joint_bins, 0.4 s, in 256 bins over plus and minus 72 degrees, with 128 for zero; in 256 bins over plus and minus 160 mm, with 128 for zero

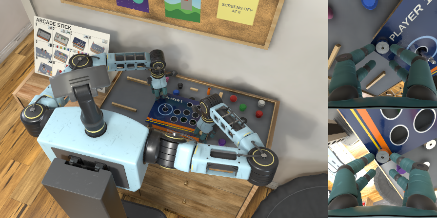R joints 41 95 -51 137 85 -80 79, 321 -325 88, 0 0 -100, 82 -57 0, 28, tips 18 -22 131, 19 22 132, -19 21 131, -19 -22 131. L joints 88 -2 -95 65 -90 85 -80, 491 -70 89, 0 0 -100, -83 -55 0, 27, tips 19 22 131, 19 -22 131, -19 -22 131, -19 22 131. Torso joints 810. Base. Camera -392 -354 1227, 57 17 -81, 26 -96 -1

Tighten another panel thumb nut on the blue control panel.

127 120 132 122 126 123 39 65 128 128 128 128 128 128 128 128 128 128 128 128 128 123 128 125 128 128 217 62 128 128 128 128 128 128 128 128 128 128 128 128 128 128 128 128
